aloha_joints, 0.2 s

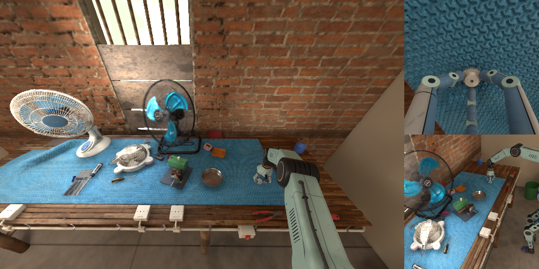R joints 16 73 50 2 51 -65, 623 -189 746, 0 0 -100, 67 74 0, 34, tips 0 -25 146, 21 13 146, -22 13 146. Torso joints 303. Base. Camera 57 211 1569, 80 1 -60, 1 -100 0
[0.284, 1.278, 0.875, 0.041, 0.891, -1.140, 0.24, 0.000, -0.025, 0.146, 0.021, 0.013, 0.146, -0.022, 0.013, 0.146, 0.303, 0.000, 0.000, 0.000]

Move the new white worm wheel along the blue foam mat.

[0.284, 1.278, 0.876, 0.041, 0.890, -1.140, 0.18, 0.000, -0.021, 0.146, 0.017, 0.011, 0.146, -0.018, 0.011, 0.146, 0.303, 0.000, 0.000, 0.000]
